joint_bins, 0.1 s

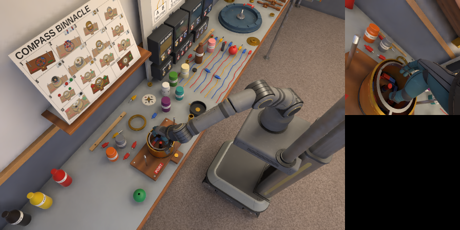R joints -57 45 -3 74 -44 51 90, 463 401 106, 4 1 -100, 98 -17 4, 55, tips 13 6 104, 20 73 106, 5 74 105. Torso joints 528. Base. Camera 165 776 1069, 28 -45 -85, -83 -55 1

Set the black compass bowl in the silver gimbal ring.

128 124 129 128 129 131 125 106 128 130 128 128 125 128 128 125 128 128 128 128 128
